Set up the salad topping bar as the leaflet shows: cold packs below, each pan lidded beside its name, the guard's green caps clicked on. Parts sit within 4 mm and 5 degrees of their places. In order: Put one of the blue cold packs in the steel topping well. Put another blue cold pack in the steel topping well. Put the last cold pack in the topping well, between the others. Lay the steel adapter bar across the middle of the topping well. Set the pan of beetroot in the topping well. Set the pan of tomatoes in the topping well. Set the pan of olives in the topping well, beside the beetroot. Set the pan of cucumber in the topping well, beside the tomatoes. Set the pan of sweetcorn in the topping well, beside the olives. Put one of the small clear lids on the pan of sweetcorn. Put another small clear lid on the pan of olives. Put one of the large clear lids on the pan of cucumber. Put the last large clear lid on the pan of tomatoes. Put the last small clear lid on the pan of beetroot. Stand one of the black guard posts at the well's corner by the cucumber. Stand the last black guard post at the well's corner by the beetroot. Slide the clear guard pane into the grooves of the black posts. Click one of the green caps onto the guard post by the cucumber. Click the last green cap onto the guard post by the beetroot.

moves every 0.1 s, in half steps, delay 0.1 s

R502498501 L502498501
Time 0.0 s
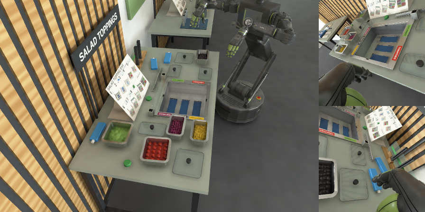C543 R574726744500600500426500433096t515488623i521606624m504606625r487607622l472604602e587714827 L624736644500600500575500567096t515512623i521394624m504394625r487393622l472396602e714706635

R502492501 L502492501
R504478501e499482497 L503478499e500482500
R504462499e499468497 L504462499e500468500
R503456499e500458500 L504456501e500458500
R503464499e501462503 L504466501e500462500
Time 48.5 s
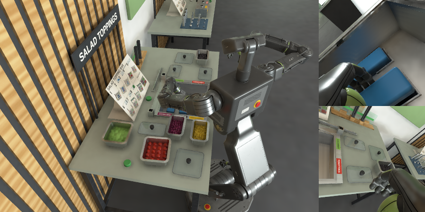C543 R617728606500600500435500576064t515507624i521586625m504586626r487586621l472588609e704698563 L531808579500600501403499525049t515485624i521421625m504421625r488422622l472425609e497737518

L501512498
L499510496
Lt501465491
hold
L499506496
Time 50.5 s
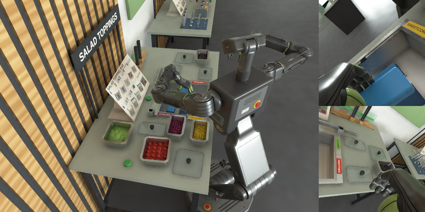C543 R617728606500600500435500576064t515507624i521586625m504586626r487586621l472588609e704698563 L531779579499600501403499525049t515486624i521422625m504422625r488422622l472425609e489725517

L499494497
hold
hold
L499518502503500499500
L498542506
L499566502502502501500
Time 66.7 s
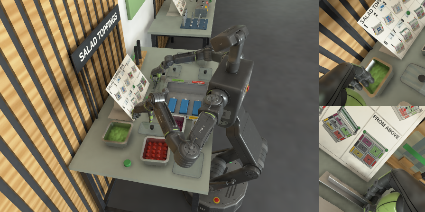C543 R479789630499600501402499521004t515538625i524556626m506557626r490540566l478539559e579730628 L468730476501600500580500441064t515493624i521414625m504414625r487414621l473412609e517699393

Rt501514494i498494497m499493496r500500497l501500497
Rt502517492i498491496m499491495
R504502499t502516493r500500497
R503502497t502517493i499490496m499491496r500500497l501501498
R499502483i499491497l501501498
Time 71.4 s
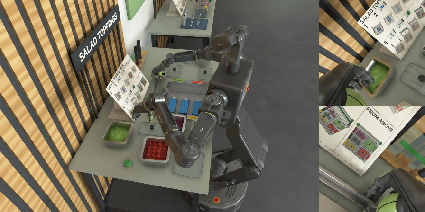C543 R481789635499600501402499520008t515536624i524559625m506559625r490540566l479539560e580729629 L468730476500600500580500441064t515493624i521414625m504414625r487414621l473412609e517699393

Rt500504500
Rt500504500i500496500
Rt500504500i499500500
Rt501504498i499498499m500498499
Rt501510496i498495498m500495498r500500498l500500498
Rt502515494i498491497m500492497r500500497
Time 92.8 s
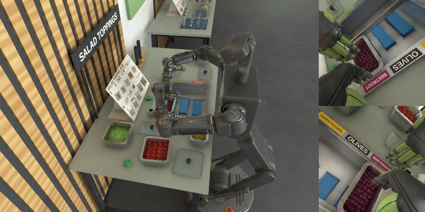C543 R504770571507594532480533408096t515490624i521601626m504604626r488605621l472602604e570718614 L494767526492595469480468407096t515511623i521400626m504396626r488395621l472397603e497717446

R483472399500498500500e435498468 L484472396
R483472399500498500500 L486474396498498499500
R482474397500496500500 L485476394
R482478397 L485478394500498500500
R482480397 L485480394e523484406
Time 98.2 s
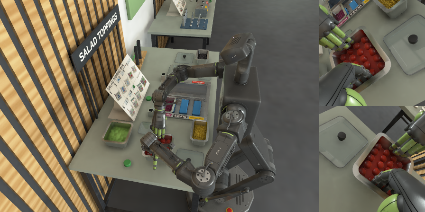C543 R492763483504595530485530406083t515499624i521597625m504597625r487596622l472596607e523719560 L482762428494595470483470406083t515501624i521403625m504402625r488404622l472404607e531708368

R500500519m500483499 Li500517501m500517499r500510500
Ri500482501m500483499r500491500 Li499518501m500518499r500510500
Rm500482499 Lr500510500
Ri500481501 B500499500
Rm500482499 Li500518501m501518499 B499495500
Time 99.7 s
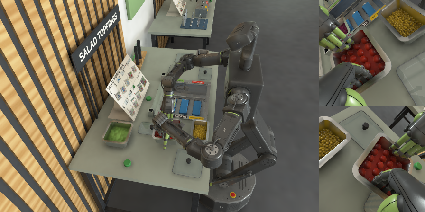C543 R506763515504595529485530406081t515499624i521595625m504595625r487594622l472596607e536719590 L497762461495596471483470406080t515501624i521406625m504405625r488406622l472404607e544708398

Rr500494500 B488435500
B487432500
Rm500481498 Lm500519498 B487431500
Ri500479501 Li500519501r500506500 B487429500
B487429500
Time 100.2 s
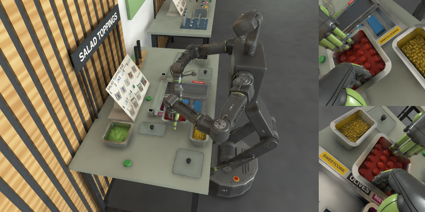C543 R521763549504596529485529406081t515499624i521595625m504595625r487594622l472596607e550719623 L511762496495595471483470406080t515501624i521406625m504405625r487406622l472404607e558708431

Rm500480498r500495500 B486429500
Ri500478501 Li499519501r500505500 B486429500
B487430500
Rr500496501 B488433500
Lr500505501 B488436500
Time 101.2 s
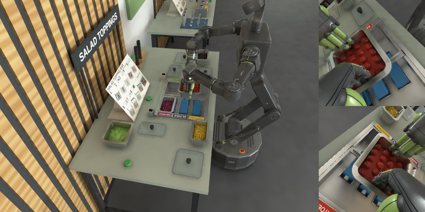C543 R549763614504596529485529406081t515499624i521595625m504595625r488594622l472596607e578719689 L540762561495595471483470406080t515501624i521405625m504405625r487406622l472404607e587708497

Ri499477500r500497500 B493463500
B494470500
B496476500
B497483500
B498490500
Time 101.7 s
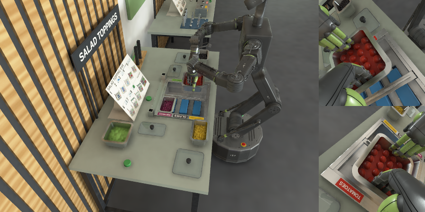C543 R556763631504596529485529406081t515499624i521595625m504595625r488594622l472596607e586719706 L547762577495595471483470406081t515501624i521405625m504405625r487406622l472404607e594708515

Rr500498500 Li500520500
Lr500504501
hold
Lr500503501
Ri500477500r500498500
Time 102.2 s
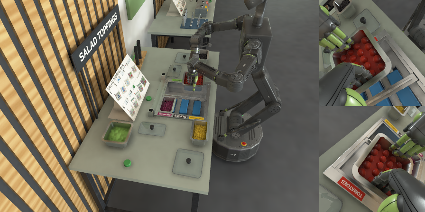C543 R557763631505595529485530406081t515499624i521595625m504595625r488594622l472596607e587719709 L547762578495596471483470406080t515501624i521406625m504405625r487406622l472404607e595708517

hold
Li500520501
Rr500499500 Lm501520498r500503500
hold
hold
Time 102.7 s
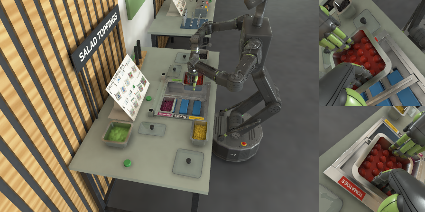C543 R557763632505596529485529406081t515499624i521594625m504595625r487594621l472596607e587719709 L547762578495595471483470406081t515501624i522405625m504405625r488405622l472404607e595708517

R504498501500500500500 L504496501500500500500i499521501r500503500
R506498500r500499501 L505498497
R520504503504506499500 L513502468495502503500i499518500m500517498r500501500
R534510499509510499500i500485499m500488498r500501500 L521506444491504501500i499514499m500513498r500498500
R538516494509510499500i500485500m500488498 L522512440491504501500i499515500m500513498r500497500
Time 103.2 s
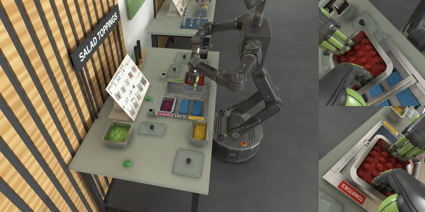C543 R559763629505596528483528406077t515499624i521591626m504590625r488594622l472596607e587720708 L549762577494596472481471406078t515501624i521408626m505408625r488408622l472404607e597708516

R533516496i500483500m500486498 L518514451i499517500
R518512508504504499500 L509508467493500502500
Ri499481501m500484499 Lm500517499
R501504522
hold
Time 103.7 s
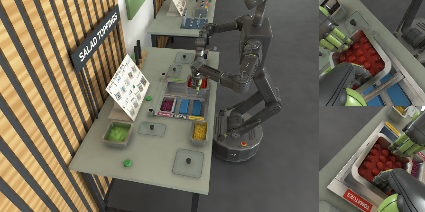C543 R564766625506596528480529406081t515499624i521595625m504595625r487595622l472596607e587722706 L552764572493595471479470407081t515501624i521405625m504405625r487405622l472404607e602707513

hold
Lm500518499
R504512520 L499508485r500501499
R502532526 L497530491
R501556530 L496552492
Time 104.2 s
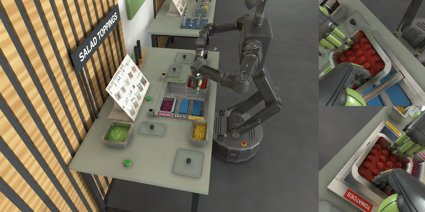C543 R565767625506596528480529406081t515499624i521595625m504595625r487595621l472596607e587722706 L552766572493595471479470407081t515501624i521405625m504405625r487405621l472404607e602707513

R499572527506504500500i500479500 L494568492493500502500
R502574526m500482499r500498500 L496570488i500520500m501518499
R502562524 L497558484r500501501
R502546520 L498542480i500520501
R501528515506502502500 L498524476496498505500
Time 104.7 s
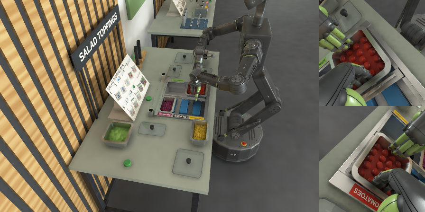C543 R564784627507596528479529407081t515499624i521594625m504595625r487595621l472596607e590730707 L552782574493595470478470407081t515501624i521405625m504405625r487405621l472404607e599712515

R502518513507502504500e498496499 L498512474496498507500
R504516514507500504500e499496502 L500510475496498507500i500521501m500519499
R507514517507500504500 L503510478496498505500
R508510520506502502500m499483499 L505508479
R508508520505502497500 L504506480494498500500m501519499
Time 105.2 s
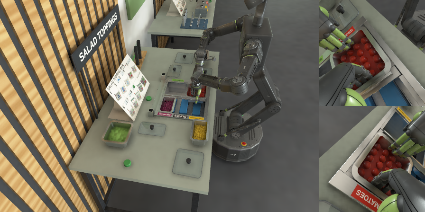C543 R565788626503596529479529407080t515499624i521594625m504594625r487595621l472596607e591732706 L552786573490595472479470407081t515501624i521405625m504405625r487405622l472404607e601712514

R504510520504502493500i499480501 L500506481493498496500
R501510522504502493500 L498506482
Rr500499501 L498504480492500497500i500521500
hold
hold
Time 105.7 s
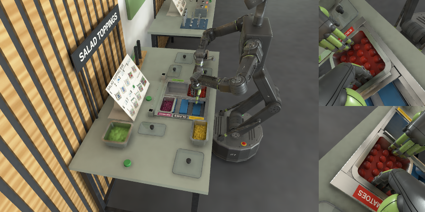C543 R565788626506596528479529406080t515499624i521594625m503594625r487595622l472596607e591733706 L553787573493596471478470407080t515501624i521406625m504406625r487406622l472404607e600713515

R498506506t500496500i500485502m501487500r500504500l500504498 L504504495t500504501i500516502m501514500r500496500l500497499
R494506487t500490499i500489503m501495501r501508500l500508496 L507502511t500510500i500512504m501506502r500491500l500493496
R492502478i500492503m500499501r500510499 L509500522i500508503m500502501
R494494475i500498502m500505501 L510496527t500505499i500503502m500496501r500493500
R496476482i500505500m500512500 L508480522i500493499m500489500l499496498
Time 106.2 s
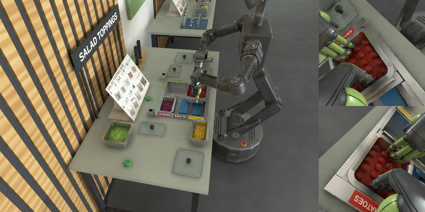C543 R564789622507595530479531407082t515490623i521584629m504590626r488603622l472603603e590733702 L554787576493595469479468408081t515509624i521416629m505412627r487397622l473401605e598714516

R500458494500500500500i500515497m500513499r500501500 L504460512i500482497m500486499
R506442502i500516496 L504444508i500482496m500488498
R507436511i500515496m500505499 L504438508i500488497
R509444530 L506446519500498500500e493484502
R512456553m500501500 L509458537e482488509
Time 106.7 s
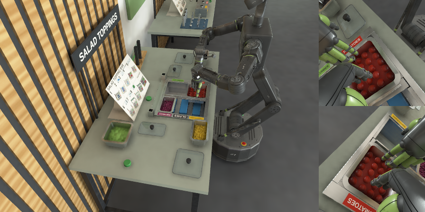C543 R564777622507595530479531407096t515489623i521598626m504603625r488605622l472604603e588727701 L554776579492595468479468408096t515511623i521398625m504396625r487395622l472397603e598712516

R518464573 L514464559
R523464590500498500500e518482580 L520466578
R524466599e525478589 L522466592
R525470601 L524468597500498500500
R525474601 L526470599
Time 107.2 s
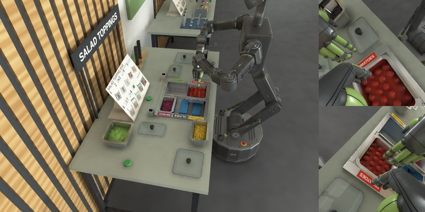C543 R569767644506595530479531407096t515489623i521600626m504604625r488605622l472604603e592723721 L559766598493594468479467408096t515511624i521396625m504396625r487395622l472397603e588711523

R527474602503498499500 L526472599
R527476602 L527476602
R524478603 L527478602502498501500
R524482603 L527478602
R526482604 L525480601e452496592
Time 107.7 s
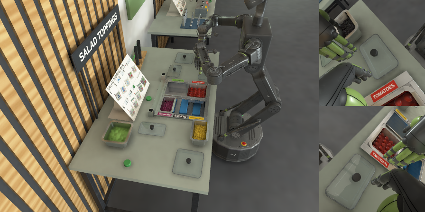C543 R575761672506595531480532407096t515489623i521600626m504604625r488605622l472604603e606719744 L565760625493594468481467407096t515511624i521396625m504396625r487395622l472397603e572714542

R526482604 L525482601e457492595
R526484604500498500500 L527482602
R526486604 L528484600
R524486603 L526486599503498499500
R525488601503500499500e579472535 L526488599
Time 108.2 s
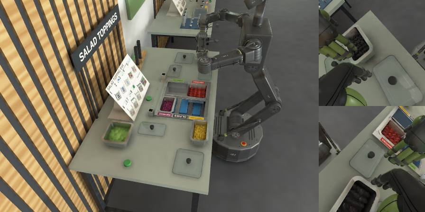C543 R580758697506595531481531407096t515489623i521600626m504604625r488605622l472604603e628715761 L571756650493594467481467408096t515511623i521396625m504396625r487395622l472397603e561713569

R524490599 L524490597
R523490590502498501500 L523490588
R521492577 L519492574
R514494558 L516494554502498501500
R510496539 L511496537
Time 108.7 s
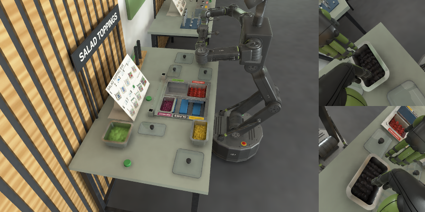C543 R587755725505595531482532407096t515489623i521600626m504604625r488605622l472604603e649709768 L577754677494594468482467407096t515511624i521396625m504396625r487395622l472397603e560711595

R506496519 L507498517
L503498503
hold
hold
hold
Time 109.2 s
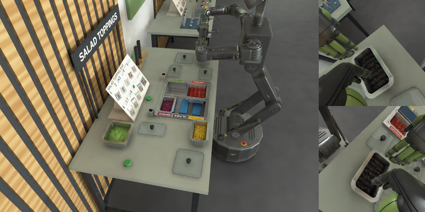C543 R587755729506595532482532407096t515489623i521600626m504604625r488605622l472604603e652708769 L578754681494595468483468407096t515511623i521396625m504396625r487395622l472397603e561711600

hold
R501498496 L501498496
L500498494
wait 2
R501498496
hold
R501506496t500509501i500494499m500490500r500495500l500492504 L503508499t500492501i500510501m500505500r500510500l500504502
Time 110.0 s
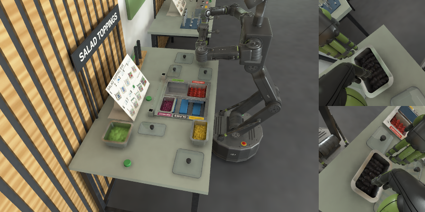C543 R587755729506595532482532407096t515489623i521600626m504604625r488605622l472604603e652708769 L578754680494595468483468407096t515511623i521396625m504396625r487395622l472397603e561711599

R502524494 L501524496
R503542492t500508501i500497500m500496500r500495500l500497502 L502544494i500505500m500505500r500504500l500504502e503518499
R503556492t500502501m500500499r500494500l500498501 L502558494t500496500i500501499m500505500r500503500l500503501
R503558492t500501500i501500500m500499500 L501558496500502500500t500499500i500498499m499500500
R502552494t500501500 L501554496t500491501i500504500m500503500
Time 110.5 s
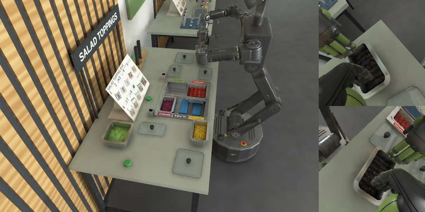C543 R588766728506595532482532407084t515498625i521597626m504597625r488597622l472597606e652711769 L578764680494595468482468407083t515502625i521405625m504402625r487403622l473405607e562715599

R501542498 L503544497t500499500i500501500m500503500
R503532499 L503532497t500491501i500506501
R504520501 L501520492t500503499i500499500
R503506509 L498508487
R504498514 L498500482
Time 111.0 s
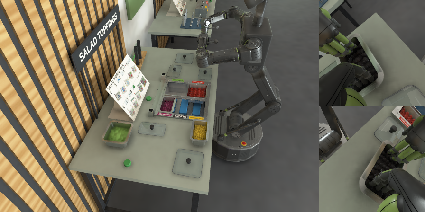C543 R588775728506595532483532407081t515499625i521595625m504595625r488595622l472595607e652714768 L578774679494595468482467407075t515497625i521408626m504405625r487405622l474408608e563721598

R506496515 L498496480t500503500
R506498515 L500496481
R504498514 L498498480
R504498514503500499500i499497500m500497500r500499500 L498498482
Ri499495501m500495500 L498500487i500506501m500506501r500503500
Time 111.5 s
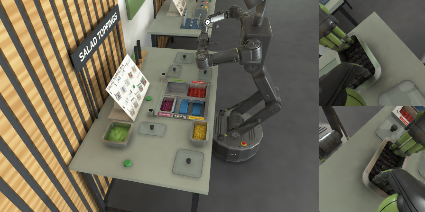C543 R588775731505595531483531406085t515499625i522599625m504599625r488598621l472595607e655713769 L577774676494595469481469407086t515501625i521400624m504400625r487402621l474408608e562722593

Ri499493501m500492500r500496501 L499500489497498501500i500508502m500508501
Ri500491502r500494501 Li500510502m500510501r500506500
Ri500490502m500490501 Li500511502m500511501
R504492508i500489502m500489501r500493501 L499492491i500512502r500507500
R504476508i499488502m501488501r500493501 L497478489i500512501m500512500r501507501
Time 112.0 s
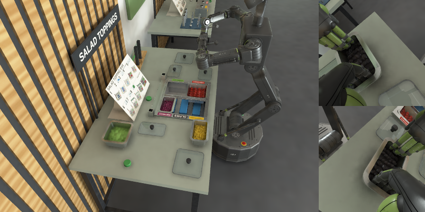C543 R588775731506595530483531406085t515499625i521599625m504599625r487598621l472595607e655713769 L578774676494595469482469407085t515501625i521401625m504401625r487402621l474408608e562722593

R509458511i499488501m501488500r500492501 L501462492i500513501m500513500r501507501
R520446517504504499500i499487501m501487500 L509450497496500501500i500513501r501507501
R530442523504506499500i500486501m500486500r500492500 L519442500496502501500i500513501m499513500r500507501
R542440527503506499500 L526442504497504501500i500513502m499513500r500507501e496462520
R542446527504506499500i500486502m500486500 L526450504i500514502m499514500
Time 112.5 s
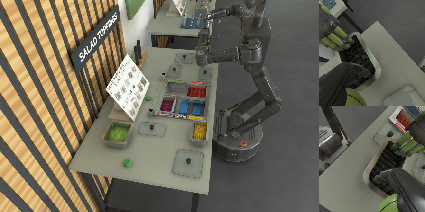C543 R592763733506595530482531407083t515499625i521597625m504597625r487596621l472595607e658709769 L581762678493595470480469407083t515501625i521403625m504402625r488404621l474408608e561717596

R536460525504506499500i499486501m501486499r501493501 L521462501496502501500i500515501m500515499r500508500
R525476521i499485501m501486499 L512476496
R512488515m501485499 Li500515501m500515499
Ri500485501 L496498486i500515501
Ri500485502 Lm500515499r501507501
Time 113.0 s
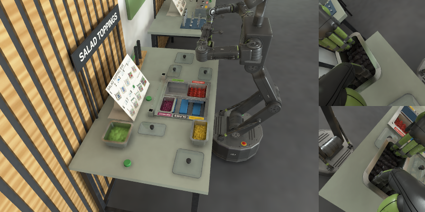C543 R598756735507595530480530407082t515499625i521596625m504596625r488595622l472595607e666705770 L585755681493595470478469407082t515501625i521404625m504404625r487405621l473408608e561711600

Ri500484502m500485500 Li500515501
B500502500
Rr500494500 Li499516502m500515500 B501506500
Ri499483501m500484499 Lm500516500 B502513500
Lr500506501 B504520500
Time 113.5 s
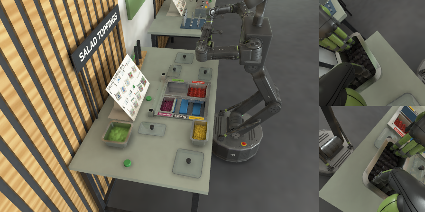C543 R598756734507595529480530407082t515499625i521596625m504596625r488594622l472595607e666705769 L585754680493595470478469408082t515501625i521404625m504404625r488405621l473407608e561711599

L492502478i500517501m500516499l499497499 B505527499
Rm501484499 B506533499
Ri500483500 B507539500
Rr500495500 Lm500516499 B509545500
B510550499
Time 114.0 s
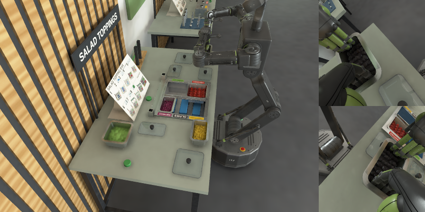C543 R591756717507595529480530407081t515499625i521595625m504595625r488594622l472595607e659705754 L578754663493595470477470407081t515501625i521405626m504405625r487406622l473405607e555711585

R504498514i499483501 Lm500517499 B510554499
Rm500484499r500496501 Li499517500 B511558499
Lr500505500 B512563499
Ri499482501r500496501 B512566499
Rr500496500 B512568499
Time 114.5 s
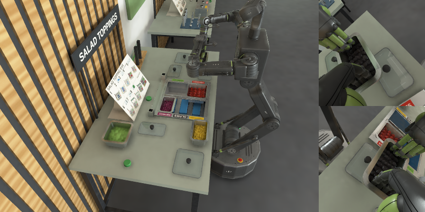C543 R578756688507595529480530407081t515499625i521595625m504595625r487594622l472595607e648705726 L565754635493595471477470408081t515501625i521405625m504405625r487406622l473404607e542711557

Li500517501 B513570499
Rm501483499r501497500 B513571499
Ri500481501 Lr501504500 B513571499
B513571499
Li500518501m500517498 B513571499
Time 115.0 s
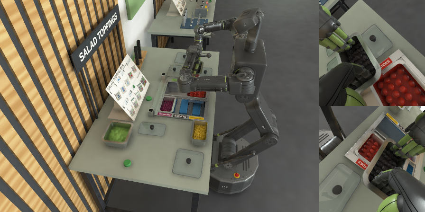C543 R563756653507595529479530407081t515499625i521595625m504595625r488594622l472595607e633705691 L550754599493595471477470408081t515501625i521405625m504405625r488406622l473404607e527711522

B513569499
B513567499
Rr500498500 Lr500503501 B512564499
B511560499
B510556499
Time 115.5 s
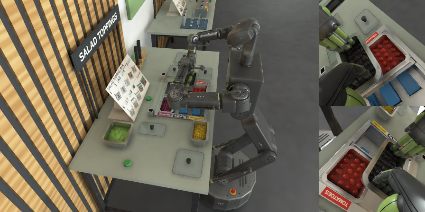C543 R550756622507595529479530407081t515499625i521595625m504595625r488594622l472595607e618705656 L536754568493595471476470408080t515501625i521406625m504406625r488406621l473404607e511711488

Ri499480502 Lr500503500 B510552499
Rm501482499 B509547499
B508541500
B506535500
Ri499479501 Lr500502500 B505529500
